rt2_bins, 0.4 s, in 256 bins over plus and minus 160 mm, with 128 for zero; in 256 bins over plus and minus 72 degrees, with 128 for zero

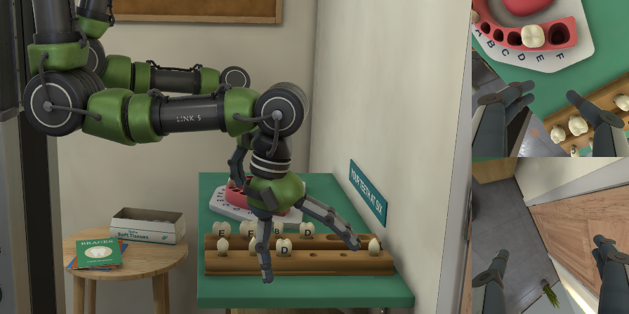R 488 -264 169, 50 -5 -87, 86 -9 50, 126, tips 0 -75 146, 12 74 147, -12 74 147. L 355 266 114, -2 4 -100, 85 -52 -4, 48, tips 0 33 146, 12 -32 147, -12 -32 147. Base. Camera 473 -1195 581, -10 96 -27, 99 11 2

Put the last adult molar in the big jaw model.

0 128 128 128 128 128 128 0 128 128 128 128 128 128 128 128 128 132 54 118 126 127 70 157 128 128 128 128 128 128 128 128 128 128 128 128
